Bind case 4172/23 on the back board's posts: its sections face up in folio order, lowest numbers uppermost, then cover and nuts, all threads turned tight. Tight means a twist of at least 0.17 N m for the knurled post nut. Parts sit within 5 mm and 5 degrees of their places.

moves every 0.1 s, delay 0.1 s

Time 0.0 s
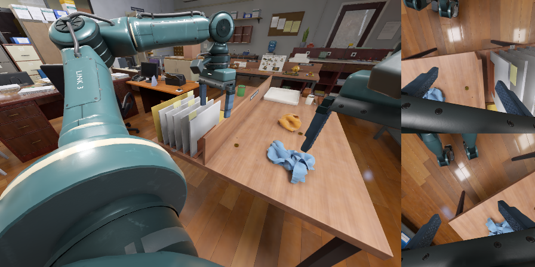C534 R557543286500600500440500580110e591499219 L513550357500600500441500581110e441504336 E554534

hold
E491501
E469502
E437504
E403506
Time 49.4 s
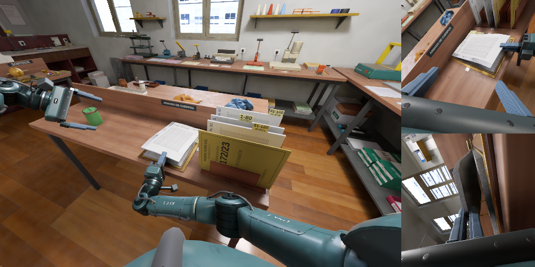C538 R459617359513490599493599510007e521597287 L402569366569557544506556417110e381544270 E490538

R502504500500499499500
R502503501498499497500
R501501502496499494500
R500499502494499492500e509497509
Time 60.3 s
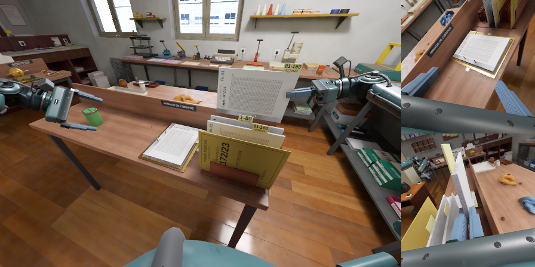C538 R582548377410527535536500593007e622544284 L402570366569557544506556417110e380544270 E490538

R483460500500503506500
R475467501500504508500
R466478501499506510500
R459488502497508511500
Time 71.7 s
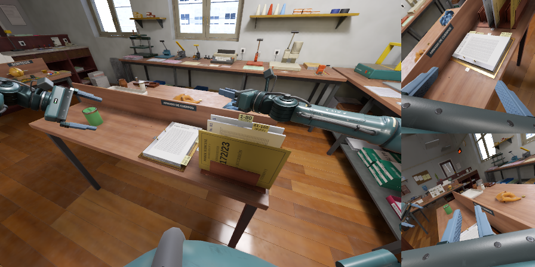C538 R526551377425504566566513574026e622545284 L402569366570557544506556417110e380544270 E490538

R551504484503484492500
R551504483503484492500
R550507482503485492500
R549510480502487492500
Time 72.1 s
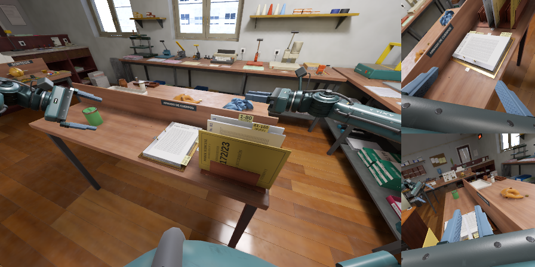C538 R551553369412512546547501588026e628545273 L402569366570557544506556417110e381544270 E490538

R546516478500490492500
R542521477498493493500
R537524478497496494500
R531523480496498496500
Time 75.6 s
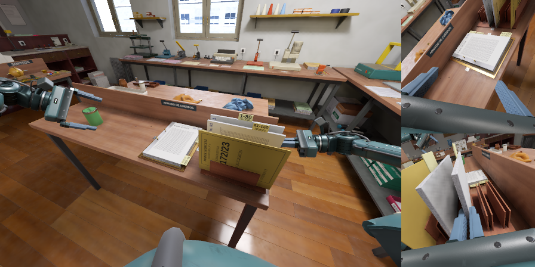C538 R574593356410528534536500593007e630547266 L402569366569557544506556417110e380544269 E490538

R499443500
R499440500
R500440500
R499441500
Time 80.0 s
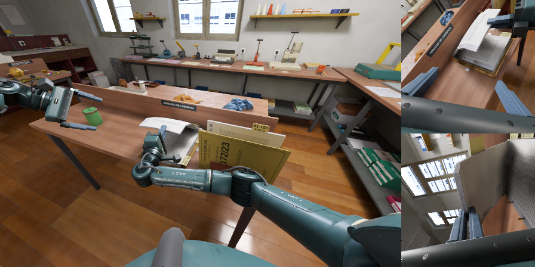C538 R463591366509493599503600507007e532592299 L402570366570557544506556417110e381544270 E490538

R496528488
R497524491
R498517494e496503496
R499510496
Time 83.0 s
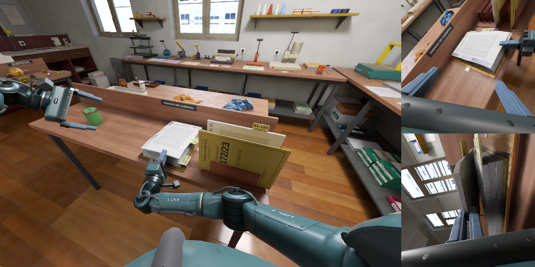C538 R460614360510493599502600506007e526597290 L402569366569557544506556417110e381544270 E490538

R502503500499500498500
R501503501496500497500
R500502501493500496500
R500501501492500496500
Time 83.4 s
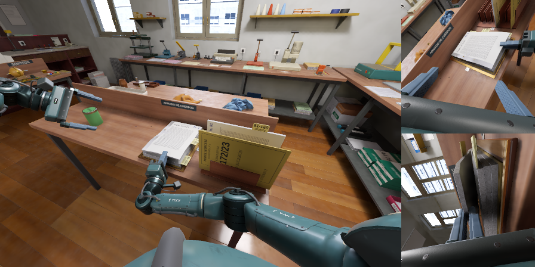C538 R460616360509498600505600502007e527597291 L402569366569557544506556417110e381544270 E490538

R500502500492500500500
R500503499494501503500
hold
hold
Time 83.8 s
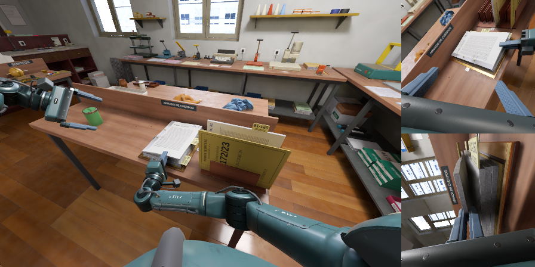C538 R460617360509508599504600492007e528598291 L402569366569557544506556417110e380544270 E490538

R500500500500500500500
hold
R500500500500500500510
R500499500500500500507
hold
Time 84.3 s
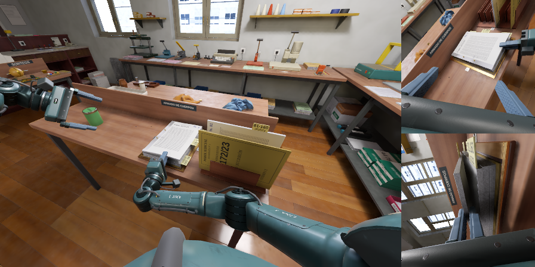C538 R460617360509508599504600491016e528598291 L402569366569557544506556417110e381544270 E490538

R500498498
R501497496
R503498486
R504498477
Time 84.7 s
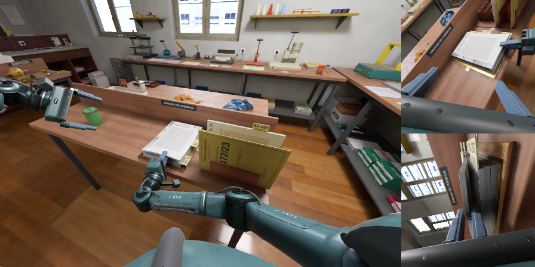C538 R461616359509508599504600491014e529598291 L402569366570557544506556417110e381544270 E490538

R503497474500499499500
R500493480500498498507e508502501
R492481493501494495500
R485468507502490491500
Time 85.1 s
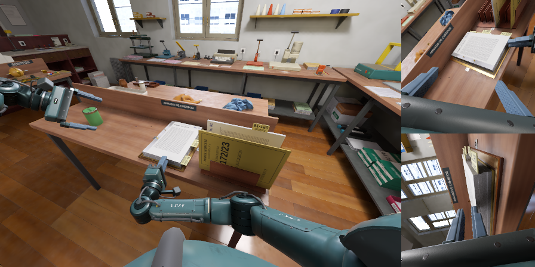C538 R461614349507508599506599491020e532600291 L402569366570557544506556417110e380544270 E490538

R479460517502487489500
R476457521501485488500
R475455523502485487500
R476455522502485487500
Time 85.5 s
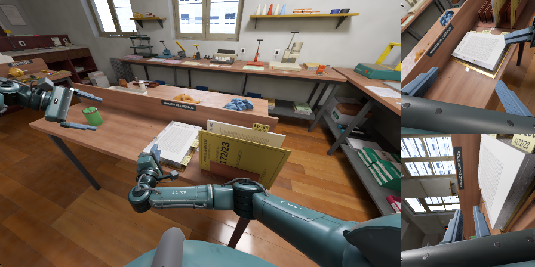C538 R452597356489506599523597497021e534591300 L402569366570557544506556417110e381544270 E490538

R476455521502485488500e503469524
R476455521502485488500e502466523
R476456522502485488500e501464521
R477457521501485488500
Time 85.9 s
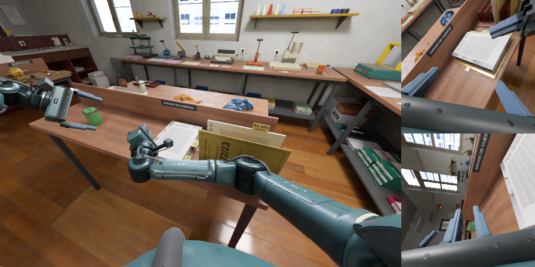C538 R442578365469507595541591507021e534577310 L402569366569557544506556417110e380544270 E490538

R480459518502485488500
R484461516502485489500
R491466512502486490500
R498470509503488490500
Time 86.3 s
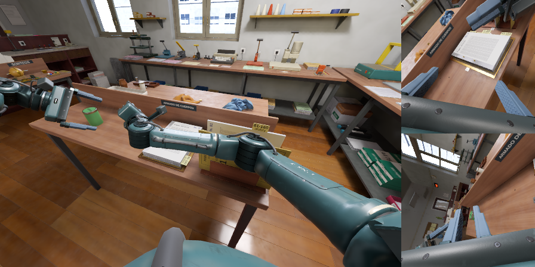C538 R434561373451511586552583520021e536563316 L402569366569557544506556417110e381544270 E490538

R506476504503489491500
R513480500503489493500
R520485495504489494500
R527489492504490494500
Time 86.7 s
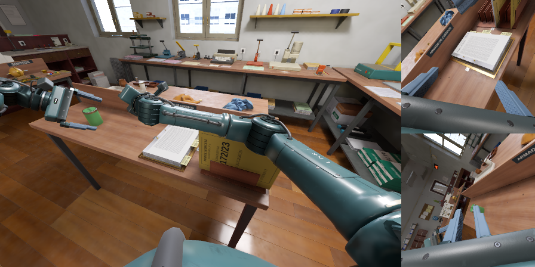C538 R437551374438513578558575533021e547555319 L402569366570557544506556417110e381544270 E490538

R534494488504492495500
R540498485504493497500
R545502481504493498500
R550505479505493498500
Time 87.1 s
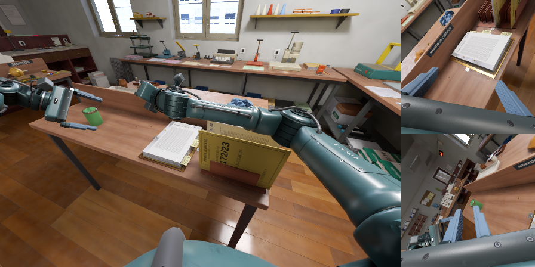C538 R452549368431513571558569544021e568553319 L402569366570557544506556417110e381544270 E490538

R551506478505493498500
R551506479505493498500
R551505479505494498500
R551505479504494498500
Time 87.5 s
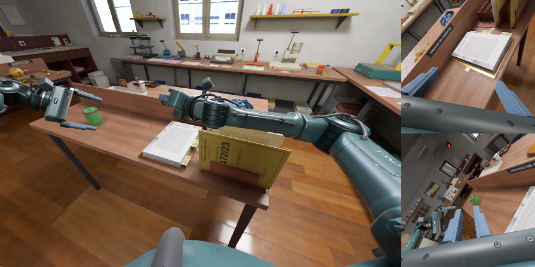C538 R474551359424510564555563555021e593554311 L402569366570557544506556417110e381544270 E490538

R551505478504493498500
R551505478505493498500
R551505478505493498500
R552506479505493498500
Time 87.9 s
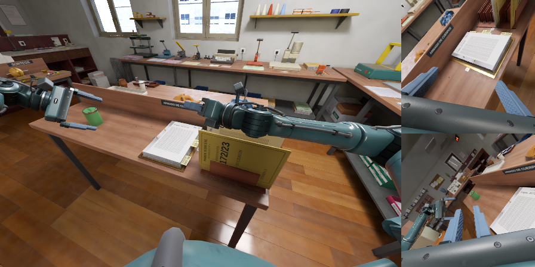C538 R495553350419508558551557564021e615551294 L402569366570557544506556417110e381544270 E490538

R552505479505494498500
R551505479505494498500
R551506478504493498500
R552506478504493498500
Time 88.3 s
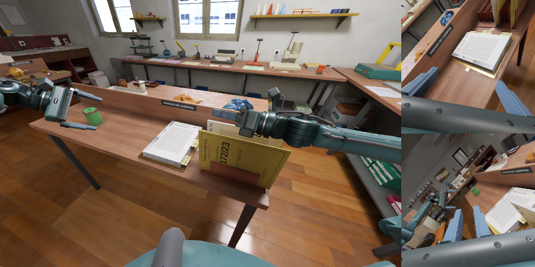C538 R517555341414506551546551573021e629546270 L402569366570557544506556417110e381544270 E490538

R552505479505493498500
R552507479505493498500e509485446
R552506479505493498500e505484451
R553506479505493498500e502484455
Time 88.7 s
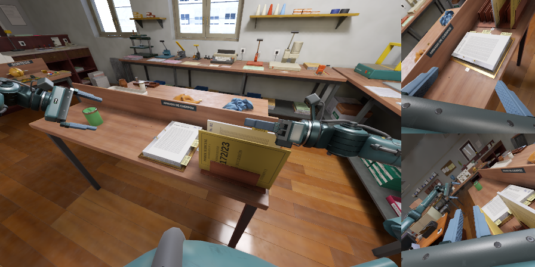C538 R538557331410505542540544580021e634540247 L402570366570557544506556417110e380544270 E490538

R551507479505493498500
R550508480505494497500
R546514482506495495500
R539521486507495493500
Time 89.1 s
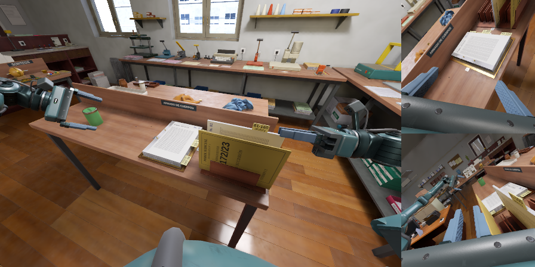C538 R559559322406506535534536587021e633535233 L402569366570557544506556417110e381544270 E490538

R531529491508496491500
R525536495509497489500
R518542498510499487500
R512545500511500486500
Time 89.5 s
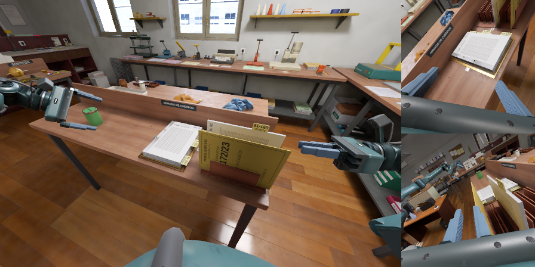C538 R571572319406514531534521592021e633535233 L402569366570557544506556417110e381544270 E490538

R508540501510500488500
R506532502508499490500
R504521502505500493500
R503514501503500496500
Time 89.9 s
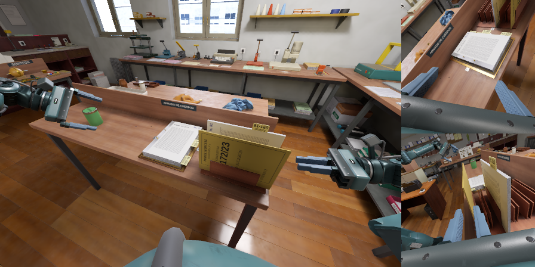C538 R575587319409524533535502594021e633537235 L402569366569557544506556417110e380544270 E490538

hold
R501502500500500499500
hold
hold
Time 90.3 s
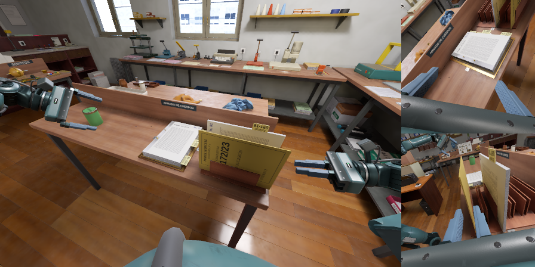C538 R575590319410526534535500594021e633537236 L402569366569557544506556417110e380544270 E490538

R491504503
R483509507501501500500
R477512509
R476513509
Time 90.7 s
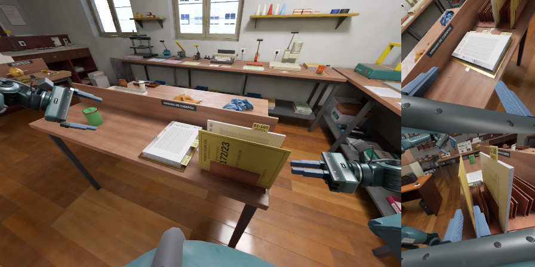C538 R571592321410526535536499593021e634538240 L402569366569557544506556417110e381544270 E490538

R481511507
R488507505
R494503502
hold
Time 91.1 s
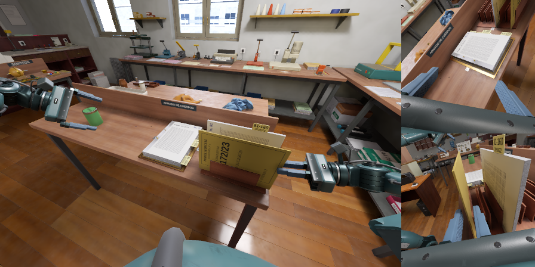C538 R564596324410526535536499593021e634540245 L402569366569557544506556417110e381544270 E490538

R500500500
R500500500500500500479
hold
R500500500
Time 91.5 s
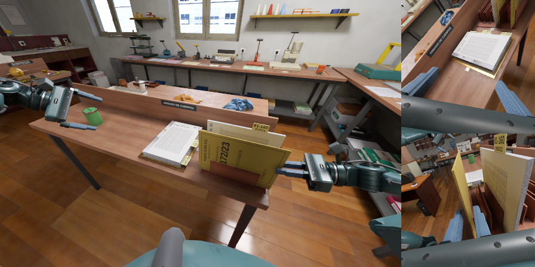C538 R563596324410526535536499593013e634540245 L402569366569557544506556417110e380544270 E490538

hold
hold
hold
R501492501
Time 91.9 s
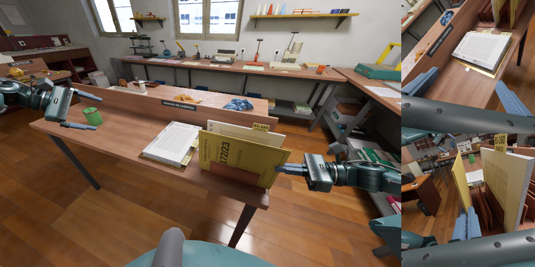C538 R563596324410526535536499593002e634540245 L402569366569557544506556417110e381544270 E490538

R500482501
R500466500
R500454500
R500445500
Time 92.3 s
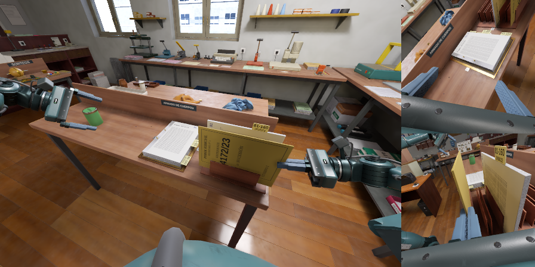C538 R563586324410527534535499594002e633537239 L402569366569557544506556417110e381544270 E490538

R500442500e498495479
R500441500e497496485
R500441500
R499442500
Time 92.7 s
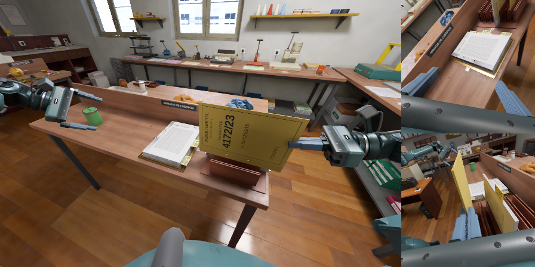C538 R563562324410527535536499593002e632534232 L402569366570557544506556417110e380544270 E490538

R499442501500500502500
R496448503499500503500
R492453507499501504500
R485461513498503506500
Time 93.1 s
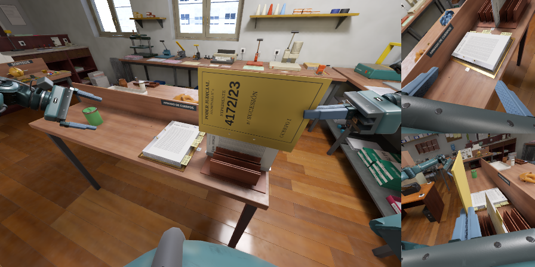C538 R562539325410526535536501593002e632532234 L402569366569557544506556417110e380544270 E490538

R479471519496504509500
R471482526495505512500
R465491531494506514500
R460497535493507516500
